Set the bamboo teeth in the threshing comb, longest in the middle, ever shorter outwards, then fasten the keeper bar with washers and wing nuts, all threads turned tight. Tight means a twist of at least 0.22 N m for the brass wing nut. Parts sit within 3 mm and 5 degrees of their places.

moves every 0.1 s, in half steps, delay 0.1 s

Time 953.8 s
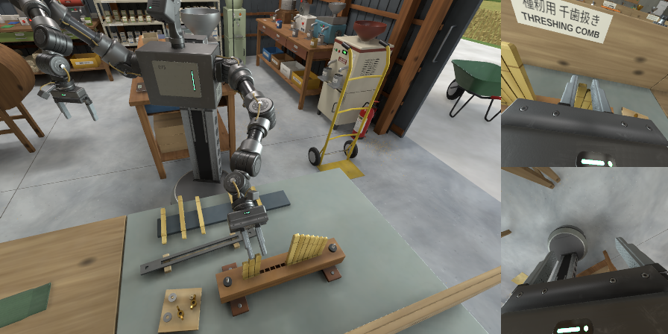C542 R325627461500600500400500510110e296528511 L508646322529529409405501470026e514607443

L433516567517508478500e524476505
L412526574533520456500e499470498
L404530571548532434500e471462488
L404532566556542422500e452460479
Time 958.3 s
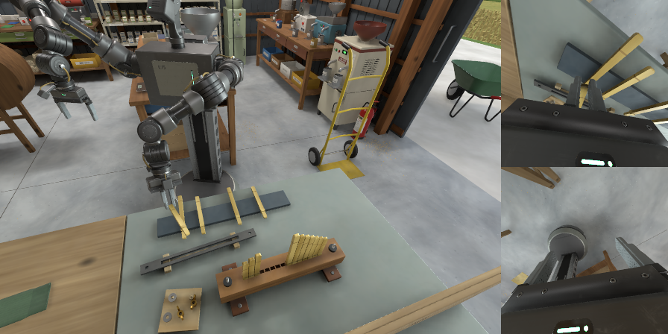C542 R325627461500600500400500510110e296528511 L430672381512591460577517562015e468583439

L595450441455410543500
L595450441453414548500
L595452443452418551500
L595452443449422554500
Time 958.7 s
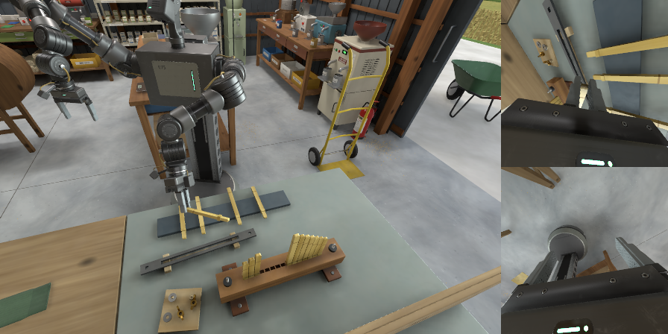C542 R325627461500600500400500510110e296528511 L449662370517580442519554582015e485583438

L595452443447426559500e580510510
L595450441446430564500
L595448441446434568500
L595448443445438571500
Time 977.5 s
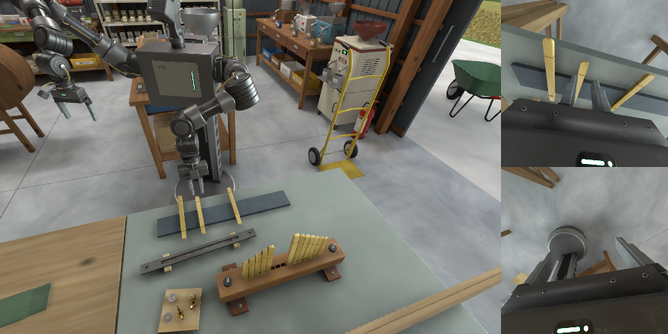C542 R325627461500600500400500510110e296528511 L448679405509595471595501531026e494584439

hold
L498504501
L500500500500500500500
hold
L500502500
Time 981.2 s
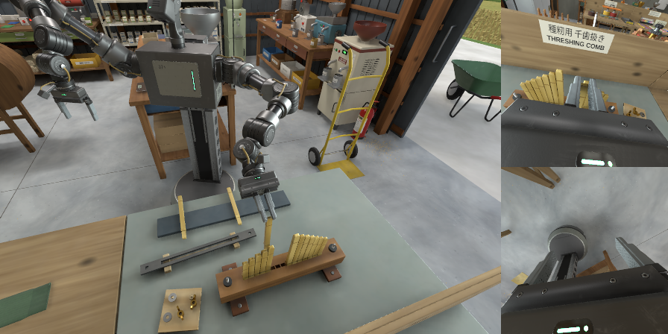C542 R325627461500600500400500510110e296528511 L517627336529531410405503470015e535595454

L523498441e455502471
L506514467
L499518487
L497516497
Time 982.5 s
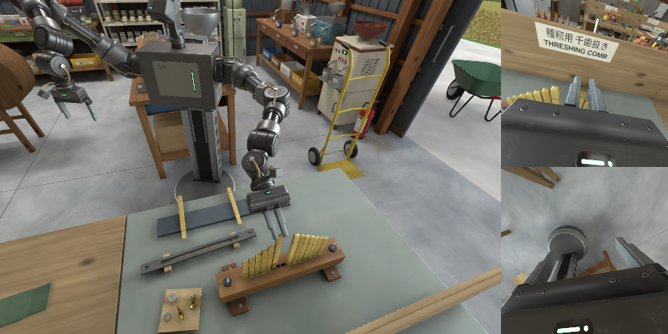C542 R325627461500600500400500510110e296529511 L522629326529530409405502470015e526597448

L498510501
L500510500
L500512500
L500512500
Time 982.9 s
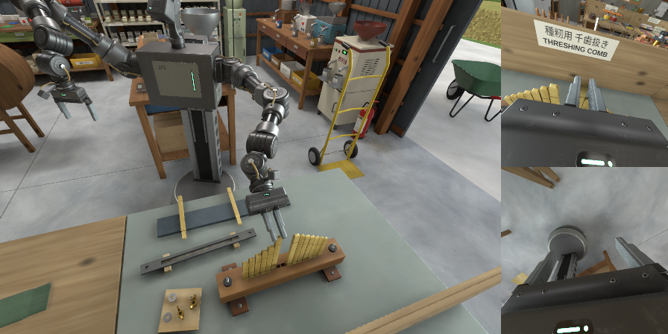C542 R325627461500600500400500510110e296529511 L521631325529530409405502470015e526598448

L500512500
L500512500
L501512502
L501512502
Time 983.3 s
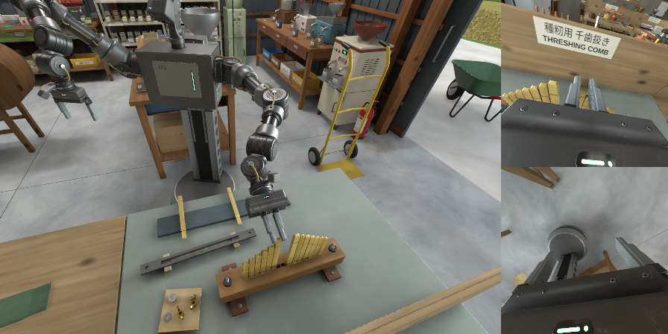C542 R325627461500600500400500510110e296529511 L521633325529530409405502470015e526599448

L500512500
L500512500
L500512500
L500512500
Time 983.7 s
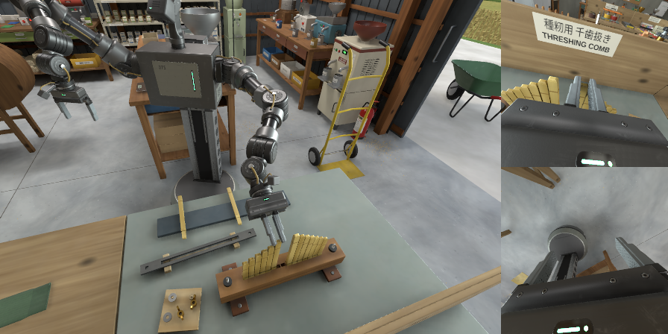C542 R325627461500600500400500510110e296529511 L521636325529530409405502470015e525601448

L500510500
hold
hold
hold
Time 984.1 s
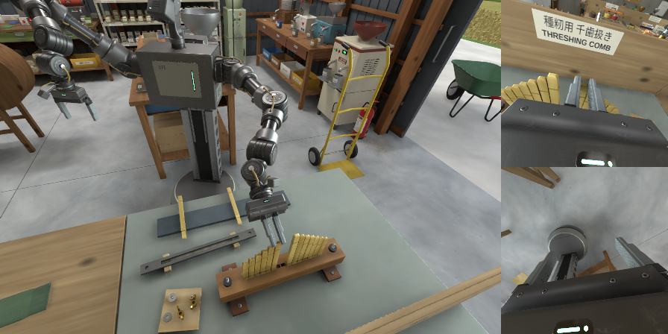C542 R325627461500600500400500510110e296529511 L521637325529530409405502470015e525602448

L498498501500500500511
hold
hold
L500500500
L499500503
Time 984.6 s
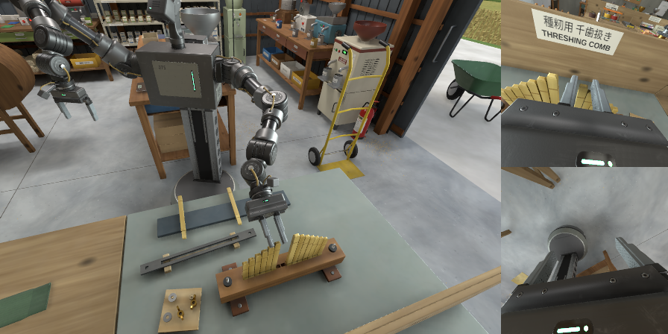C542 R325627461500600500400500510110e296529511 L521637325529530409405502470026e525602448

L495500515
L490500532501502497500e528486516
L478508561508504488500
L466520586518510475500
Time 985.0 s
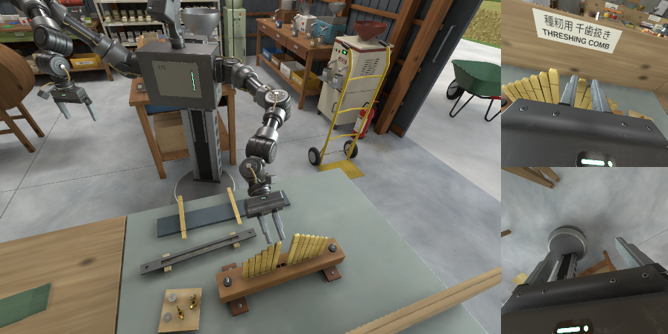C542 R325627461500600500400500510110e296529511 L520637329529530409404503471026e528601449

L458532598535522453500
L458540598548532432500e523460514
L459542593556542422500
L460544591560548421500
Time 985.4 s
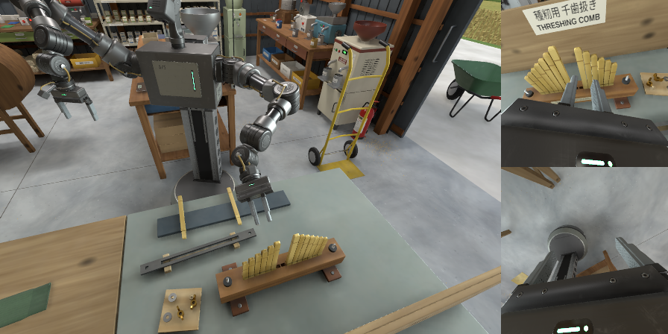C542 R325627461500600500400500510110e296528511 L512644348527542413409541491026e536596454

L459542589561554423500
L460542591559558423500e482458492
L461542588557564429500e479454491
L460542591557568433500
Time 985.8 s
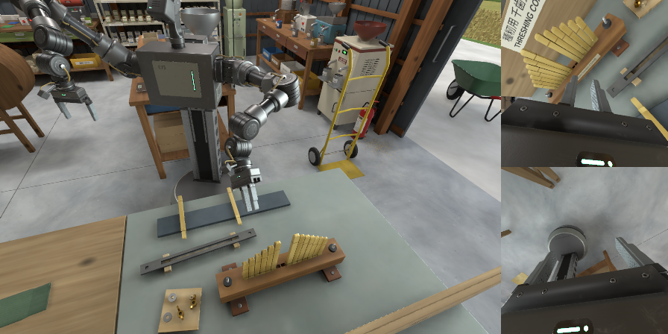C542 R325627461500600500400500510110e296528511 L504652366523561424447573542026e535588454

L460542591555572436500
L460544591554576438500
L459544589552582443500
L459542589552584448500
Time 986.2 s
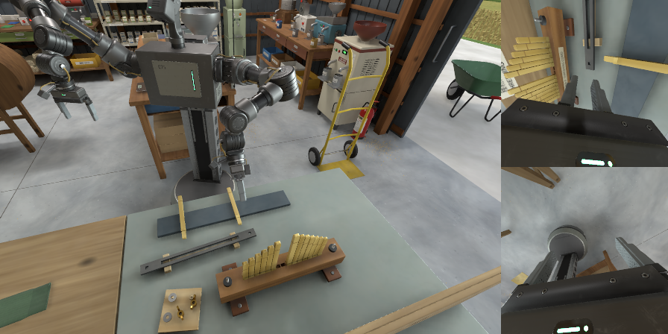C542 R325627461500600500400500510110e296528511 L496660383519577439509561579026e532581453

L460542591550588453500e480478493
L460542591548590458500
L456542592545594464500
L457544594543592469500
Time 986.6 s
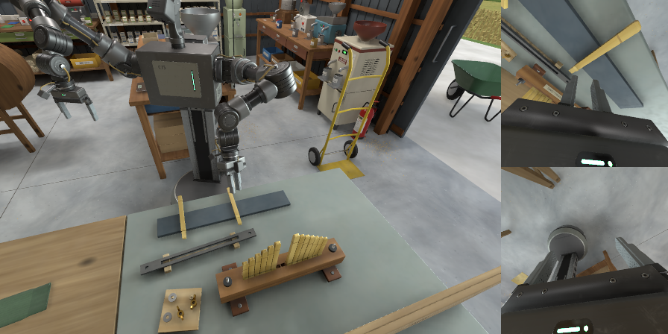C542 R325627461500600500400500510110e296528511 L488668401513589456570523568026e528577452

L460552591535574479500
L463556583525552487500
L473552559513528495500
L485540532e486522488
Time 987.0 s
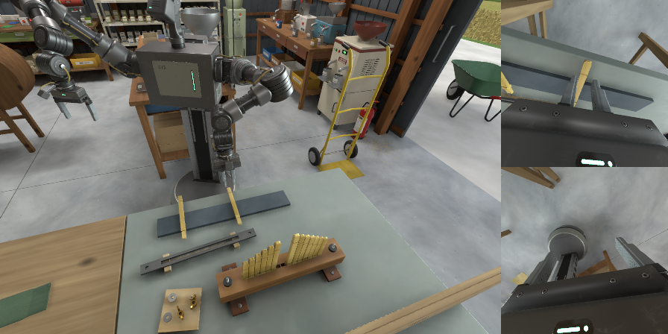C542 R325627461500600500400500510110e296528511 L480679418509595471595501532026e525580449

L494524511500502500500e491510493
hold
hold
hold
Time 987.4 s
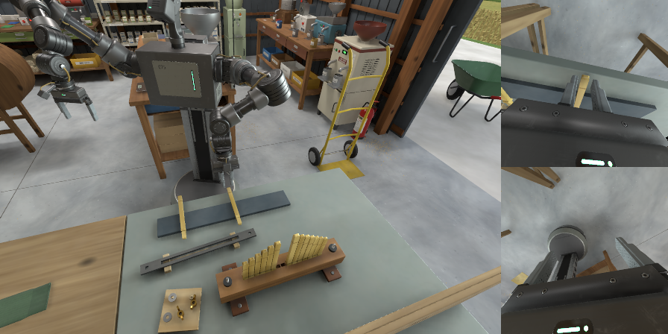C542 R325627461500600500400500510110e296528511 L479683420509595471596500529026e523583448

hold
L500518500
L502534499
L502534499
L502522499500500500474
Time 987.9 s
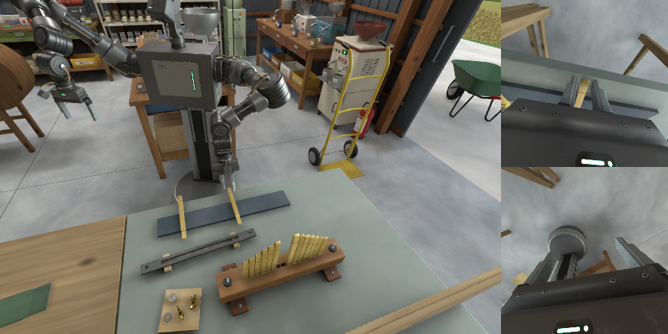C542 R325627461500600500400500510110e296528511 L479687420509595472596500529026e523585447

hold
hold
hold
hold
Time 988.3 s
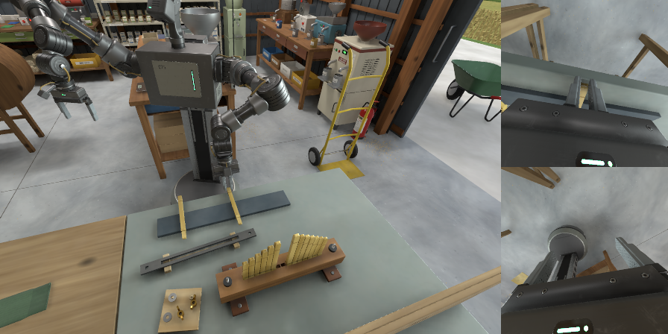C542 R325627461500600500400500510110e296528511 L479689420509595471596500529015e522587447

L500500500
L500498500
L500484500
L501466497500498500500
L510442478494486502500
L523426456488470507500
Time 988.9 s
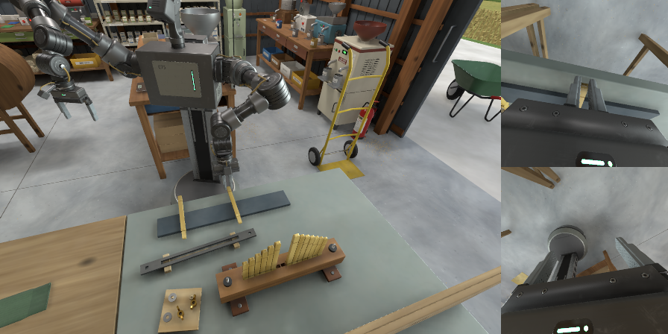C542 R325627461500600500400500510110e296528511 L479686420509595472596500530015e523585447

L535424433478446514500
L545432421466422523500e521470519
L544440414458410530500
L544442414456410536500
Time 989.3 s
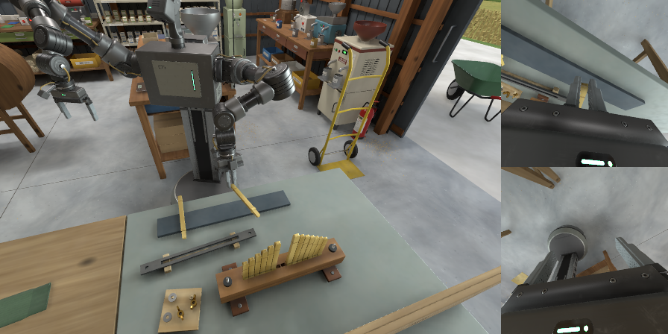C542 R325627461500600500400500510110e296528511 L484673410511593464584511553015e527578451

L544440414454412541500
L545440416451414544500
L546442418451416549500e520506511
L544442419451422553500e517506510
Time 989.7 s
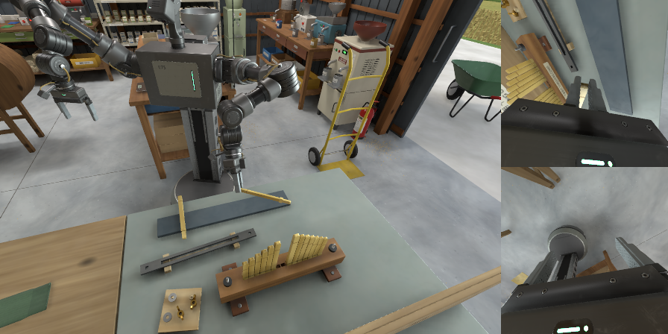C542 R325627461500600500400500510110e296528511 L493662393516583446533547582015e532578454

L543442417449426558500e520510511
L543440417446428562500
L543440417445432566500
L543440417444438569500
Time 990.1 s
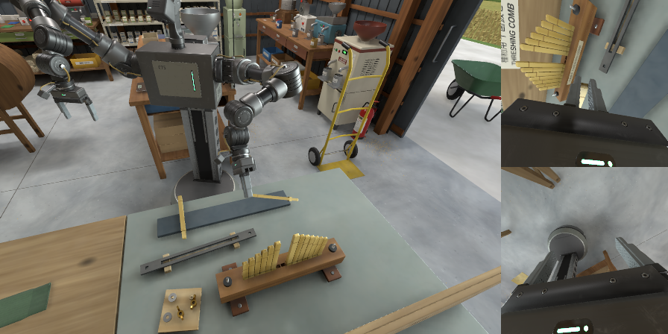C542 R325627461500600500400500510110e296529511 L503649375522566429461573556015e536580456

L543442417443444571500
L544440419444448573500e518530508
L544440419442452579500e516530506
L543438417442458579500e509530501
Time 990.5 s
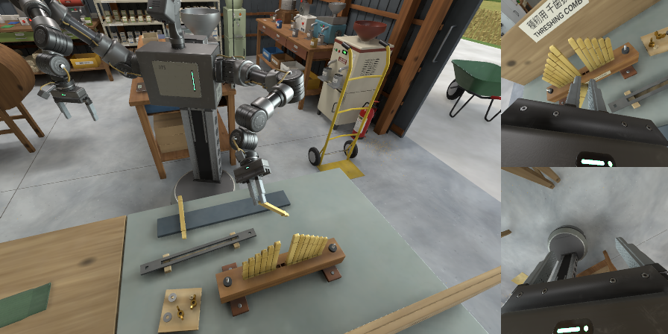C542 R325627461500600500400500510110e296529511 L512637359526549417416554505015e540586458

L547438409450468567500
L548436402463478550500
L543452402479490528500
L534474410491496510500
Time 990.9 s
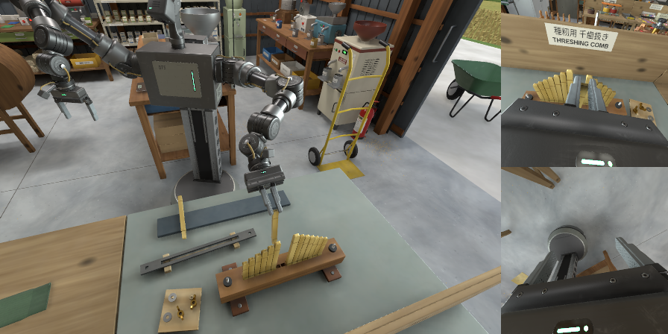C542 R325627461500600500400500510110e296529511 L520627343529533410404511473015e539591456

L517498437
L507514465e467508477
L499520487
L499516498
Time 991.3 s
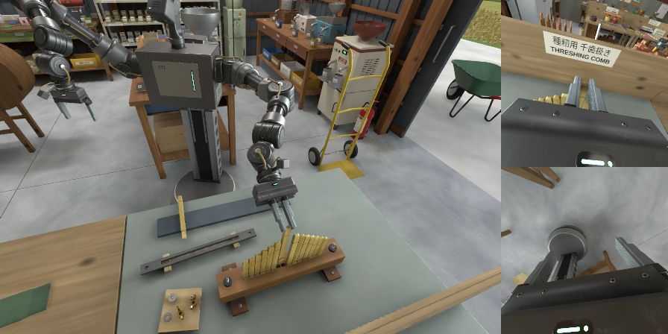C542 R325627461500600500400500510110e296529511 L526623328530530409405501469015e530593450

L498508501500502500500
hold
hold
hold
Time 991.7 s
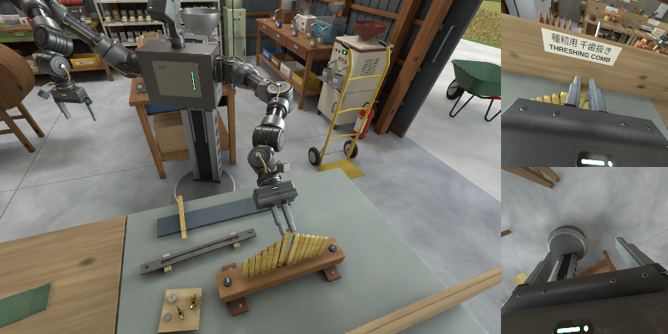C542 R325627461500600500400500510110e296528511 L526625327529530409405501470015e529594450

hold
L500500500
L498502501
L496506500
L496508500
L498510501
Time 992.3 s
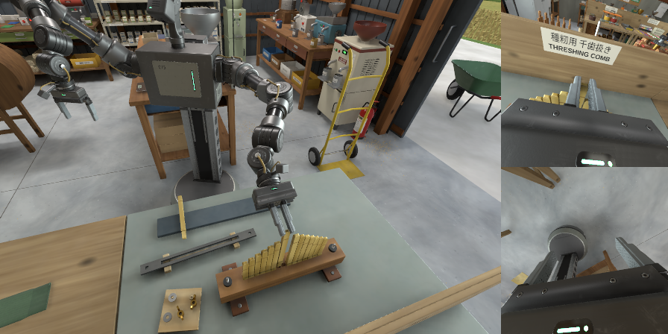C542 R325627461500600500400500510110e296528511 L526626327529530409405501470015e529594450

L500512500
L500512500
L500512500
L500510500
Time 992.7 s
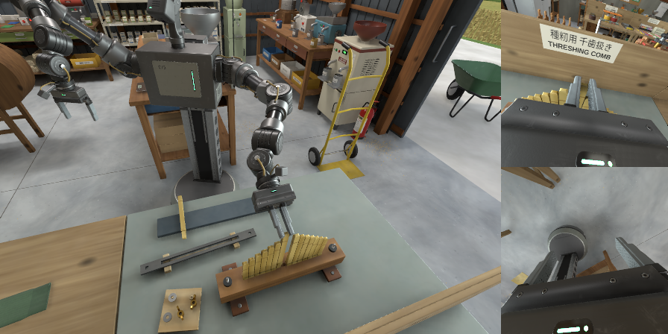C542 R325627461500600500400500510110e296528511 L526628327529530409405501470015e529595450

L500512500
L500512500
L500512500
L500512500
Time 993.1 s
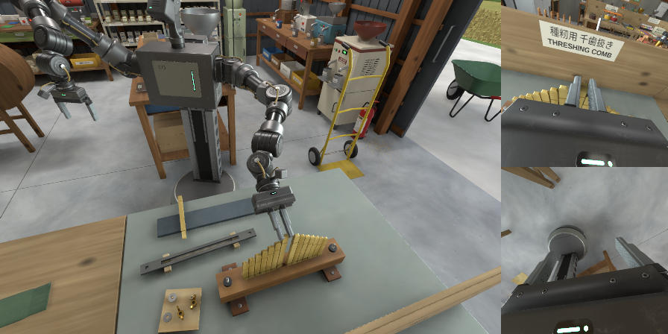C542 R325627461500600500400500510110e296528511 L526631327529530409405501470015e529597450

L498512501
L498512501
L498512501
L500510500
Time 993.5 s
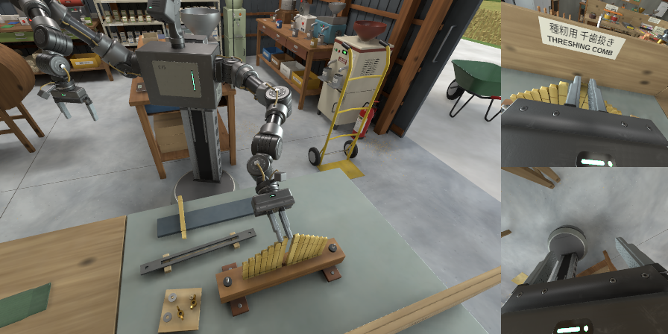C542 R325627461500600500400500510110e296528511 L526633327529530409405501470015e528598449

hold
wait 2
L501498502500500500511
hold
hold
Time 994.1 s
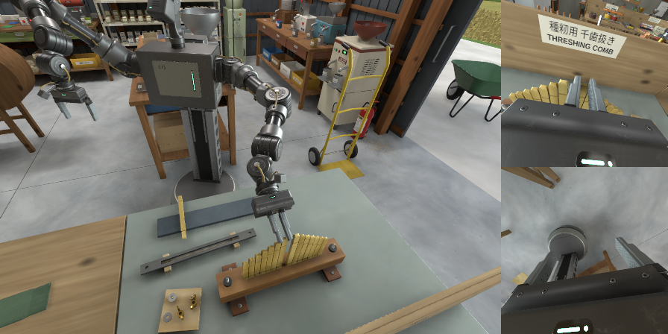C542 R325627461500600500400500510110e296528511 L526634327529530409405501470015e528599449

L500500500
L499500503
L494498516
L483498533e528490514
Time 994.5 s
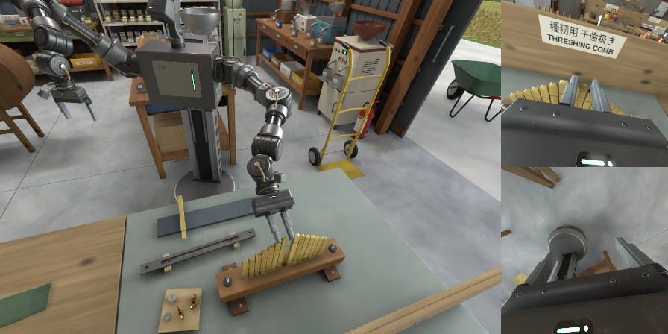C542 R325627461500600500400500510110e296528511 L526634327529530409405501470026e529599449

L460508556505502491500e530484520
L433522573514508481500e526482515
L410536581530520457500e507472506
L401542580545530436500
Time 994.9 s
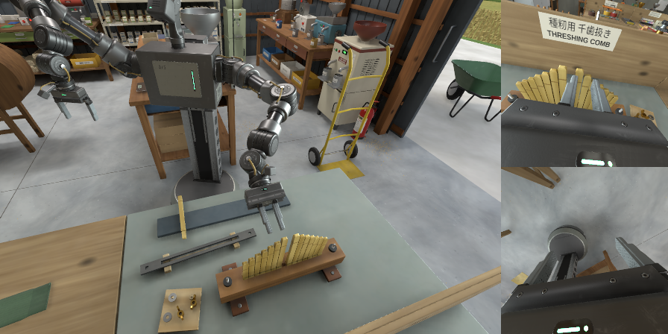C542 R325627461500600500400500510110e296528511 L518636337529532410404508473026e534596453

L398544577556540422500
L400546577561548418500
L402546576561554418500e433456469
L402546576560560421500e423454467
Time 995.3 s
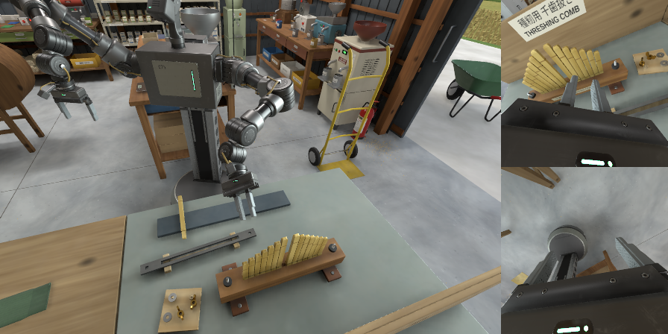C542 R325627461500600500400500510110e296528511 L501644350526546415413550501026e529590450

L402544576560564425500e420458470
L401546578559570428500e419464473
L401548578557576433500e418470476
L402546578556580437500
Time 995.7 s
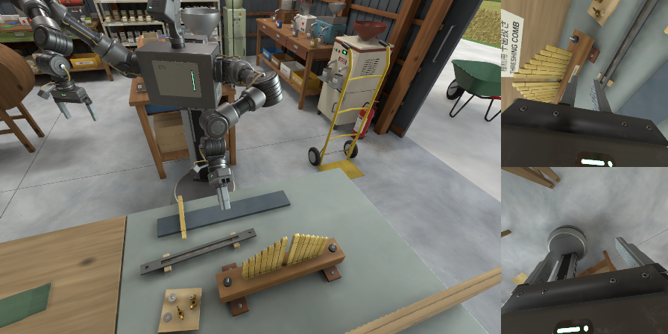C542 R325627461500600500400500510110e296528511 L480654367521567429467573559026e514582444

L402546576553584441500
L401546578553588445500
L401548578552590452500
L402544576549592458500e422494489
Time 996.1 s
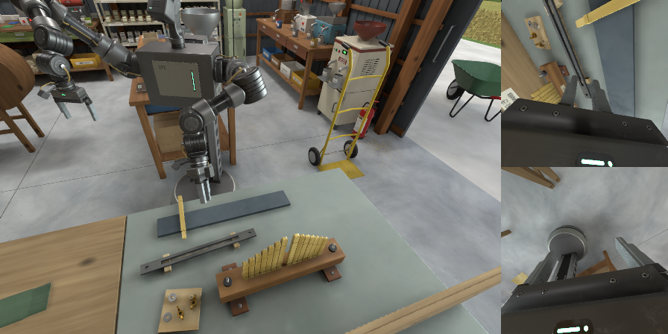C542 R325627461500600500400500510110e296529511 L460663382516582446536546581026e499578441

L400546577545596464500e423494493
L401546578540592470500
L406552576531572481500
L414554569521548489500
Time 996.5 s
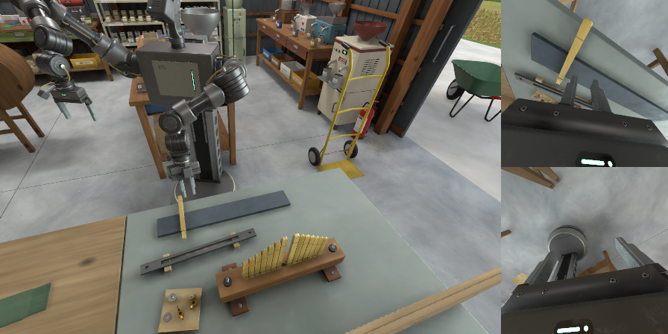C542 R325627461500600500400500510110e296528511 L441672397511593465587509549026e483578439

L441550544511522495500
L469540524
L490524508
hold
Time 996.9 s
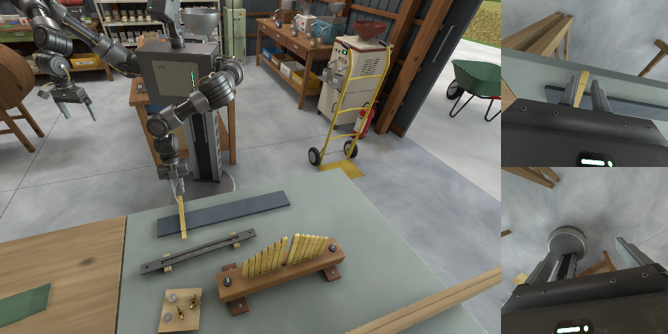C542 R325627461500600500400500510110e296528511 L428681407509596472596499529026e472584438

hold
hold
hold
L499518498
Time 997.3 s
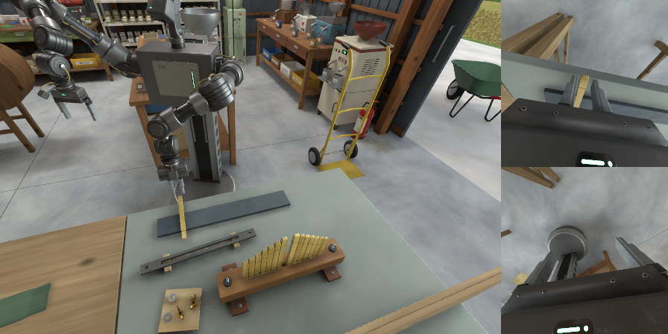C542 R325627461500600500400500510110e296528511 L428683408509596472595500530026e472585438

L501536497
L502536499
L502522499500500500474
L500508500
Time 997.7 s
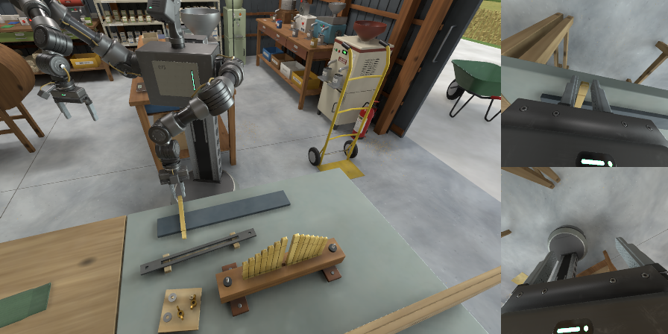C542 R325627461500600500400500510110e296528511 L428688407509596472595500530026e472588438

hold
hold
L500498500
L500486500
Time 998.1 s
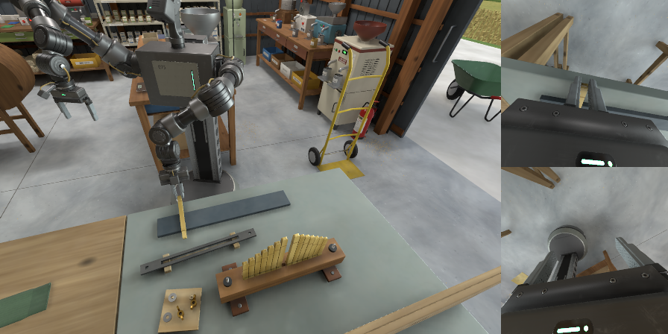C542 R325627461500600500400500510110e296528511 L428689407509596472595500530015e472589437

L504468498498498501500
L522444486496492502500
L545426468491480504500e544446506
L572424448481454512500e563450506
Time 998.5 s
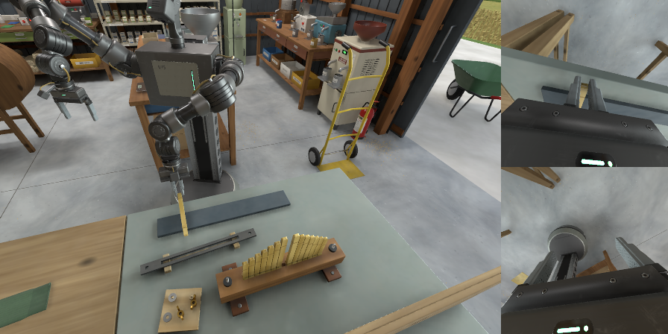C542 R325627461500600500400500510110e296528511 L429683406509595471595501532015e474585438

L590432436471430519500e572464507
L599438430461416527500e581480507
L599440430457412533500e578482511
L599440430455412538500
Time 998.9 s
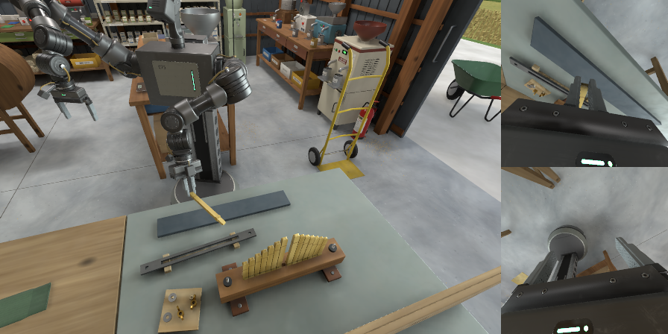C542 R325627461500600500400500510110e296528511 L445669395512590459573520565015e487578439

L597440431453412543500
L599438430451414549500
L599438430451418553500
L599438430450424556500
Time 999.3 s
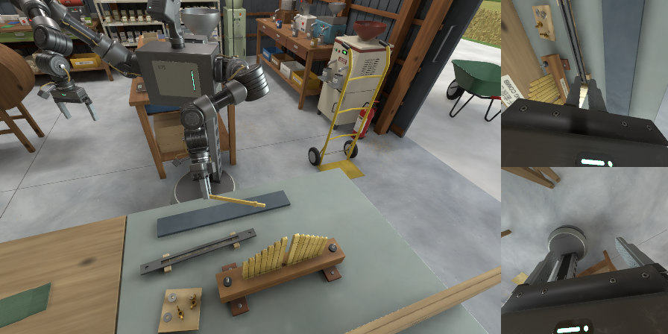C542 R325627461500600500400500510110e296528511 L467656379519577439507561579015e503576442

L599438430447426559500e575508525
L597440431446432564500e574512527
L597438431446436568500
L598438433445440571500
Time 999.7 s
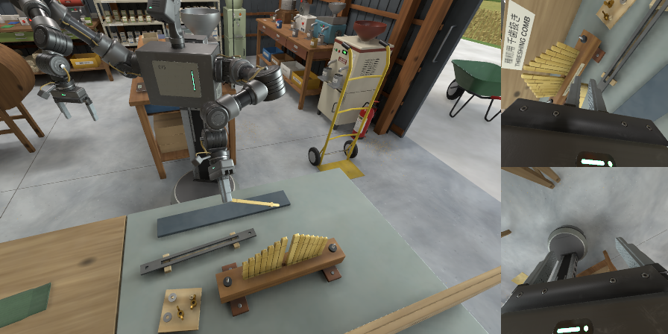C542 R325627461500600500400500510110e296528511 L484645367523564426452573548015e518578447

L598438433444446573500
L600438432441450577500e571536535
L599436430441456577500e561534533
L597436431449464569500e545524529
